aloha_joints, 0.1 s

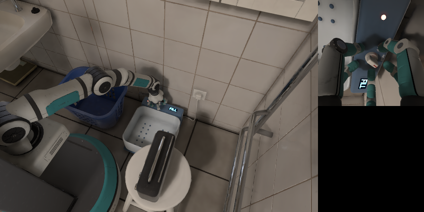R joints 24 94 43 -1 34 18, 694 -287 185, 14 -7 -99, 74 -65 15, 52, tips 0 -33 146, 33 -10 146, 19 30 147, -19 28 147, -33 -10 147. Torso joints 296. Camera -61 -602 1376, 51 21 -83, 38 -93 0
[0.423, 1.637, 0.745, -0.014, 0.600, 0.309, 0.33, 0.000, -0.033, 0.146, 0.033, -0.010, 0.146, 0.019, 0.030, 0.147, -0.019, 0.028, 0.147, -0.033, -0.010, 0.147, 0.296]

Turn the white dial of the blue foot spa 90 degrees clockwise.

[0.423, 1.619, 0.773, -0.012, 0.585, 0.303, 0.32, 0.000, -0.033, 0.147, 0.033, -0.010, 0.147, 0.018, 0.028, 0.147, -0.019, 0.027, 0.147, -0.033, -0.010, 0.147, 0.296]
